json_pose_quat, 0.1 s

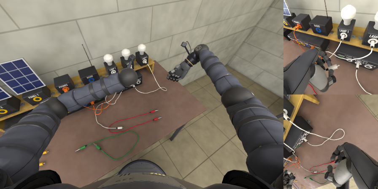R 613 -155 186, -48 84 -25, 33 -9 -94, 7, tips 17 31 106, 18 63 108, 7 44 74, -10 40 66, -21 39 60. L 547 96 174, 37 -26 -89, -29 -94 16, 1, tips 18 -35 106, 20 -57 107, 7 -45 63, -10 -43 56, -22 -42 50. Base. Head 0 53. Camera 125 0 655, 61 0 -80, 0 -100 0
{"right": {"position": [0.613, -0.155, 0.186], "rotation": [0.605, -0.734, -0.295, 0.085], "gripper": 0.007, "thumb": [0.017, 0.031, 0.106], "index": [0.018, 0.063, 0.108], "middle": [0.007, 0.044, 0.074], "ring": [-0.010, 0.040, 0.066], "little": [-0.021, 0.039, 0.060]}, "left": {"position": [0.547, 0.096, 0.174], "rotation": [0.109, 0.965, -0.126, 0.204], "gripper": 0.001, "thumb": [0.018, -0.035, 0.106], "index": [0.020, -0.057, 0.107], "middle": [0.007, -0.045, 0.063], "ring": [-0.010, -0.043, 0.056], "little": [-0.022, -0.042, 0.050]}, "base": [0.000, 0.000, 0.000], "head": [0.000, 0.920]}

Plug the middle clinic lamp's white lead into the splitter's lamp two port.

{"right": {"position": [0.613, -0.155, 0.187], "thumb": [0.018, 0.031, 0.106], "index": [0.018, 0.062, 0.108], "middle": [0.007, 0.044, 0.073]}, "left": {"position": [0.559, 0.093, 0.176], "rotation": [0.106, 0.971, -0.047, 0.209], "gripper": 0.000, "thumb": [0.020, -0.045, 0.101], "index": [0.021, -0.048, 0.102], "middle": [0.007, -0.046, 0.062], "ring": [-0.011, -0.044, 0.055]}}
